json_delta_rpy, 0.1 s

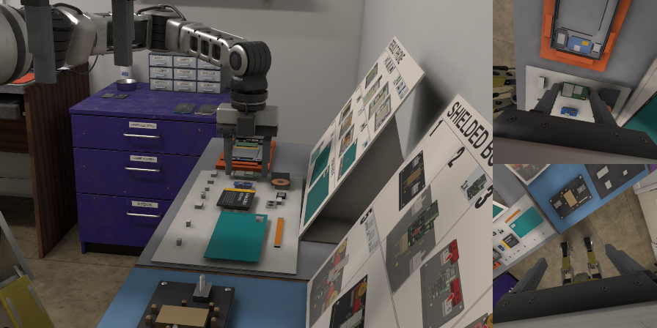R 384 -42 285, 0 0 -100, 0 -100 0, 110. L 356 410 19, 1 0 -100, 94 35 1, 58. Base. Camera 811 -517 394, -42 85 -33, 89 45 3

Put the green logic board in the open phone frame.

{"left": {"rotation": {"roll": 0.0, "pitch": 0.0, "yaw": -0.5}, "grip": 0.16}}
